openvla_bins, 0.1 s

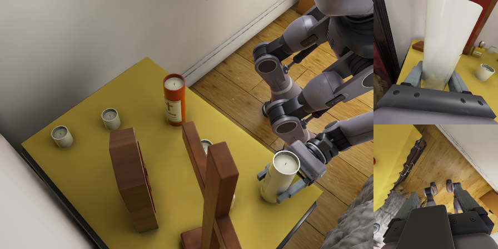R 63 -403 984, 2 55 84, -8 -83 55, 94. L 201 147 812, -81 57 -12, -55 -69 47, 59. Camera 823, -2 -55 -84

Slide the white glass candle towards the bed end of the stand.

128 128 128 128 128 128 255 129 131 128 129 127 127 133
